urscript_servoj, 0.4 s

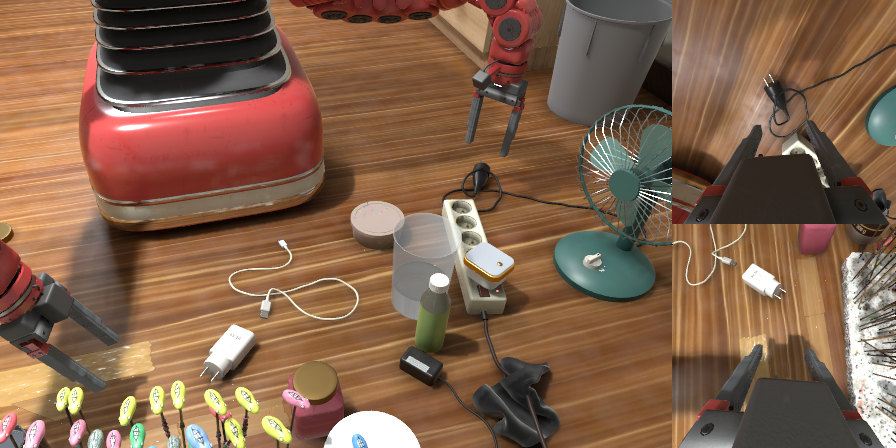R joints 67 27 -32 -8 21 -18 -94, 591 -187 93, 6 43 -90, 98 -20 -2, 62. L joints 49 6 29 25 66 -38 85, 274 534 119, 4 -7 -100, 82 57 -1, 65. Torso joints 31. Camera 1100 -4 713, -73 20 -65, 26 96 0
servoj([1.1660, 0.4702, -0.5626, -0.1373, 0.3735, -0.3130, -1.6385]) # right
rq_move(58) # right
servoj([0.8566, 0.1091, 0.5059, 0.4278, 1.1503, -0.6608, 1.4852]) # left
rq_move(49) # left
set_torso([0.031])

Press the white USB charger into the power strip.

servoj([1.1770, 0.4766, -0.5739, -0.1382, 0.3913, -0.3148, -1.6347]) # right
servoj([0.8671, 0.1128, 0.5061, 0.4319, 1.1593, -0.6669, 1.4931]) # left
set_torso([0.074])
